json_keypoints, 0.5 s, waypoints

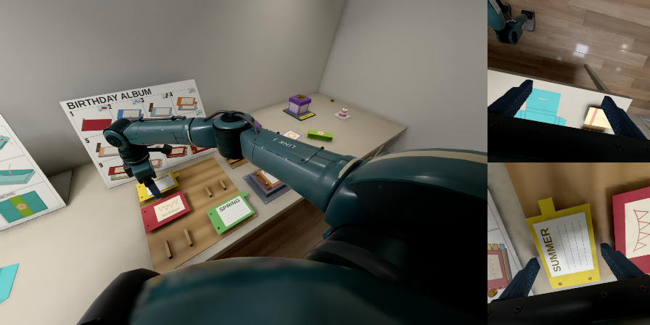R 562 26 27, 0 -1 -100, -100 -1 0, 98. L 164 571 236, 0 0 -100, 0 100 0, 110. Base. Head -33 44. Camera 98 -44 472, 61 -39 -70, -54 -84 0
{"right": {"points": [562.1, 26.6, 146.6, 620.7, 25.9, 26.5, 502.9, 25.1, 26.8]}, "left": {"points": [163.8, 571.2, 355.9, 163.8, 636.2, 235.9, 163.8, 506.2, 235.9]}, "base": [0.0, 0.0, 0.000], "head": [-0.570, 0.768]}

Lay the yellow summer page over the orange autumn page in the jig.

{"right": {"points": [562.2, 26.4, 146.0, 618.6, 25.7, 25.9, 505.3, 24.9, 26.2]}, "left": {"points": [163.7, 571.1, 355.9, 163.8, 636.1, 235.9, 163.8, 506.1, 235.9]}, "base": [0.0, -0.1, 0.000]}
